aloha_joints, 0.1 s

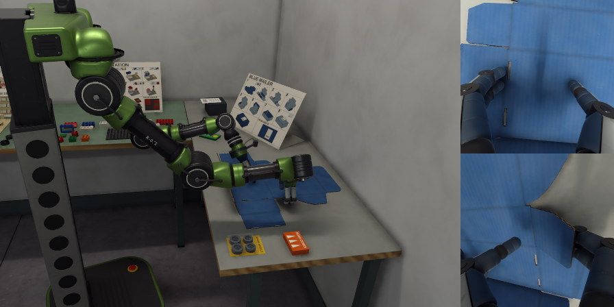R joints 19 39 59 55 -98 93, 685 -296 822, 7 25 -97, -23 -94 -26, 45, tips 0 -32 130, 12 30 131, -12 30 131. L joints -24 26 80 34 -77 93, 648 -87 820, 42 -7 -90, -23 -97 -3, 99, tips 0 58 145, 12 -57 147, -12 -60 145. Torso joints 540. Base. Camera -28 -1274 1613, 39 80 -46, 91 -42 4
[-0.427, 0.460, 1.400, 0.593, -1.351, 1.622, 0.79, 0.000, 0.058, 0.145, 0.012, -0.057, 0.147, -0.012, -0.060, 0.145, 0.330, 0.675, 1.023, 0.967, -1.712, 1.625, 0.36, 0.000, -0.032, 0.130, 0.012, 0.030, 0.131, -0.012, 0.030, 0.131, 0.540, 0.000, 0.000, 0.000]

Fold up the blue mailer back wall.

[-0.430, 0.461, 1.345, 0.581, -1.330, 1.597, 0.78, 0.000, 0.058, 0.146, 0.012, -0.057, 0.147, -0.012, -0.057, 0.147, 0.278, 0.690, 1.066, 0.935, -1.705, 1.695, 0.35, 0.000, -0.031, 0.129, 0.012, 0.030, 0.131, -0.012, 0.030, 0.131, 0.538, 0.000, 0.000, 0.000]
